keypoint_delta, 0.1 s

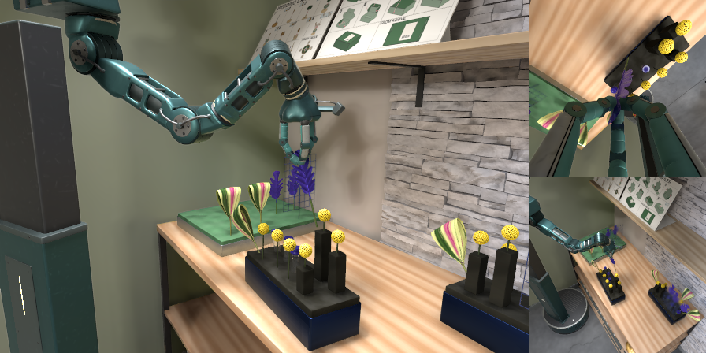R 87 141 875, 4 100 7, -75 8 -66, 1, tips 0 -11 152, 7 4 152, -7 4 152. Base. Camera 489, 0 21 98, 100 -1 0

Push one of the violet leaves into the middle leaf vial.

R498501484483498516488497524t500512493i496492496m507491494 B500500500
